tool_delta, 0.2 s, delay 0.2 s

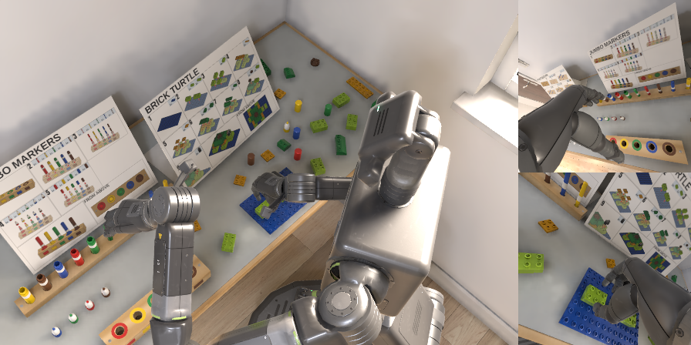R 67 1403 783, 1 100 0, -68 1 73, 21, tips 14 21 124, 15 71 126, 6 43 74, -10 40 65, -21 39 59. L -212 1120 555, 0 100 0, 95 0 -32, 96, tips 15 12 123, 21 -106 124, 4 -106 125, -13 -107 122, -28 -104 102. Base. Camera 1455, 3 85 53, 100 -4 0

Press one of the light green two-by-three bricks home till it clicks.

R499499504500500500480t500512500i501487500m500500500r500500501l500500500 L500500500 B500500500
